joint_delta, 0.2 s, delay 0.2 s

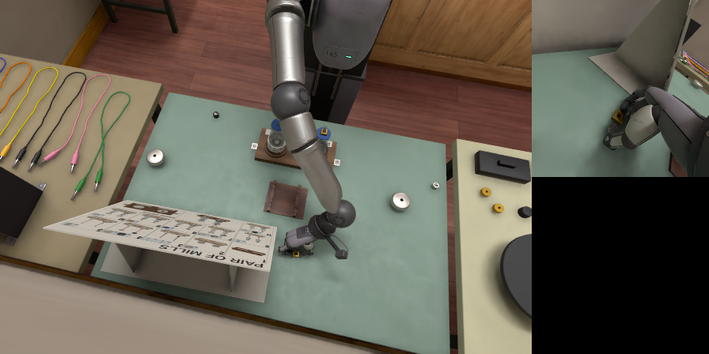R joints 83 -9 48 46 74 73 -27, 614 -3 -1, 34 7 -94, 21 -98 1, 19, tips 13 17 91, 14 61 92, 5 36 62, -8 34 55. Torso joints 808. Base. Camera 792 -63 897, -40 -7 -91, -22 98 2

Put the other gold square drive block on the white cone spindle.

R500501499502500500501493t501505500i501495500m500500500r500499500 B500500500
